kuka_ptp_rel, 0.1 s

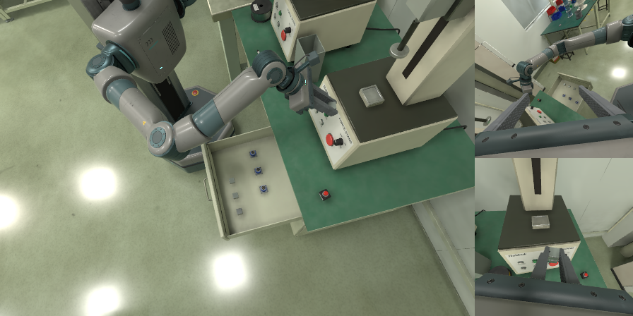R joints 96 21 -69 79 -111 73 29, 831 -25 1029, 63 35 -70, 48 -88 0, 24. L joints 101 43 -36 106 -64 88 -22, 493 130 1242, 25 -79 -57, -91 1 -41, 128. Torso joints 507. Camera 879 -504 1721, -28 27 -92, 85 51 -11

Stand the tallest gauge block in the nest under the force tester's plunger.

R: PTP_REL {A1 0.33, A2 -1.93, A3 0.46, A4 -3.44, A5 1.06, A6 -1.06, A7 -3.07}
R: GRIP(13.6)
